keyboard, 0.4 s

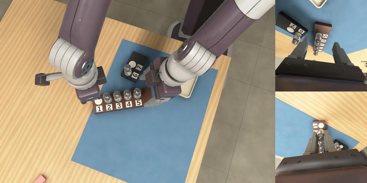R -124 642 185, -1 100 -1, -31 0 95, 21. L 25 673 199, -41 91 -6, 15 0 -99, 70. Camera 756, 0 96 28, 100 1 0

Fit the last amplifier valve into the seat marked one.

R> d1 f6 x21 L> f13
